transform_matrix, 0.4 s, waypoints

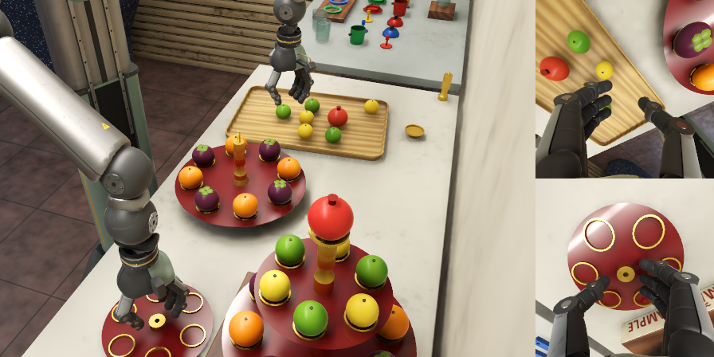R 607 -323 844, -1 0 -100, 8 100 0, 43, tips 0 -31 145, 23 29 147, 0 30 146, -23 29 147. L 369 282 942, 1 0 -100, -24 -97 0, 38, tips 0 29 145, 23 -26 147, 0 -27 147, -23 -27 146. Base. Camera 1129 -557 1585, -55 55 -63, 71 70 0
right matrix: -0.997 0.079 -0.009 0.607 0.079 0.997 0.001 -0.323 0.009 0.001 -1.000 0.844; gripper: 0.043; thumb: 0.000 -0.031 0.145; index: 0.023 0.029 0.147; middle: 0.000 0.030 0.146; ring: -0.023 0.029 0.147
left matrix: 0.971 -0.240 0.005 0.369 -0.240 -0.971 -0.003 0.282 0.006 0.001 -1.000 0.942; gripper: 0.038; thumb: 0.000 0.029 0.145; index: 0.023 -0.026 0.147; middle: 0.000 -0.027 0.147; ring: -0.023 -0.027 0.146
base: 0.000 0.000 0.000

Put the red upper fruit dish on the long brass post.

right matrix: -0.996 0.087 -0.004 0.608 0.087 0.996 0.032 -0.323 0.007 0.032 -0.999 0.823; index: 0.023 0.030 0.146; ring: -0.023 0.030 0.146
left matrix: 0.971 -0.241 0.005 0.370 -0.241 -0.971 -0.003 0.281 0.005 0.001 -1.000 0.942; gripper: 0.039; index: 0.023 -0.027 0.147
